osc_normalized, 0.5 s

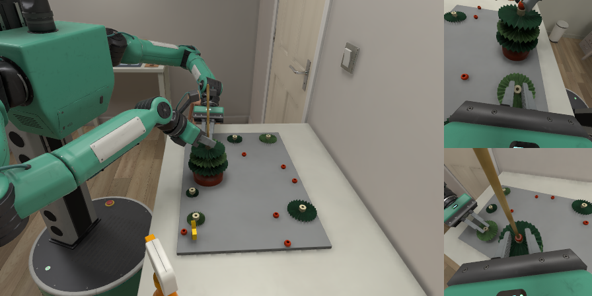R 571 0 152, 44 62 -64, 82 -57 0, 31. L 511 149 60, 20 -74 -64, -97 -26 -1, 16. Base. Camera 829 -668 591, -25 80 -55, 95 32 2

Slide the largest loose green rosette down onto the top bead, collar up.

[-0.026, -0.042, 0.046, 0.000, 0.000, 0.000, 0.43, 0.047, -0.116, 0.591, 0.002, 0.004, 0.117, 0.72, 0.000, 0.000, 0.000]
